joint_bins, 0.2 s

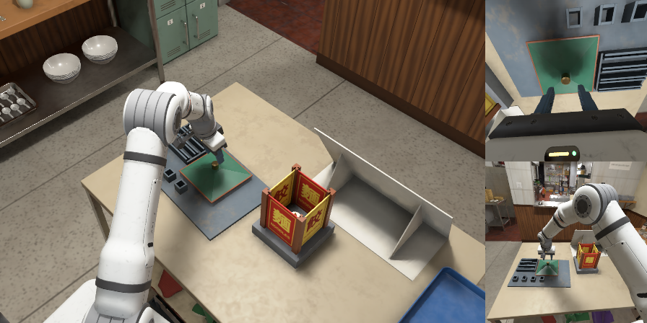R joints -26 47 89 -13 35 48, 651 251 115, 20 -4 -98, 22 98 0, 46. Torso joints 557. Base. Camera -85 -384 1207, 53 38 -76, 59 -81 1

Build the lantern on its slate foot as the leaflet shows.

128 132 127 127 125 129 107 128 128 128 128
